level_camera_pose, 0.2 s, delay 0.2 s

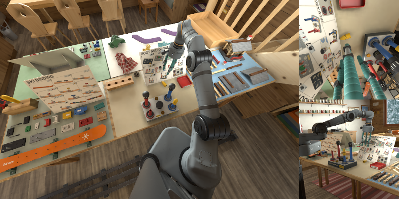R 143 630 563, -16 98 -10, 84 8 -54, 54. Base. Camera 827, 0 90 43, 100 0 0
R536658391484598490584508446054 B500500500

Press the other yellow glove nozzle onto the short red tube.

R536681391484598490584508446054
